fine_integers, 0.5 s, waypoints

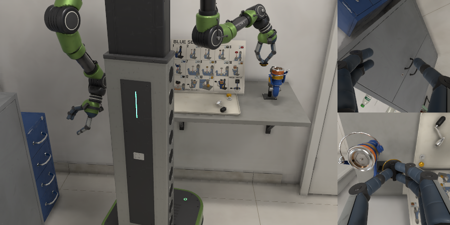R 402 -462 1005, 0 1 -100, -26 96 1, 4, tips 0 -10 145, 12 10 147, -12 10 147. L -82 341 784, -23 66 -72, -54 -70 -47, 72, tips 0 45 145, 12 -44 146, -12 -44 146. Base. Camera -1352 -449 1567, 86 23 -45, 26 -97 0
40188,-46212,100532,-4187,31095,117,356,0,-1034,14536,1152,1030,14701,-1152,1035,14680,-8200,34052,78416,-23634,6015,5441,7231,0,4534,14526,1152,-4426,14615,-1152,-4387,14608,0,0,0

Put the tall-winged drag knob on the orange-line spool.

40281,-53439,100332,-6617,30704,-66,0,0,-259,14240,1152,376,14470,-1151,381,14470,-8188,34011,78433,-23688,5923,5362,7190,0,4557,14526,1152,-4457,14616,-1152,-4419,14610,20,-34,7
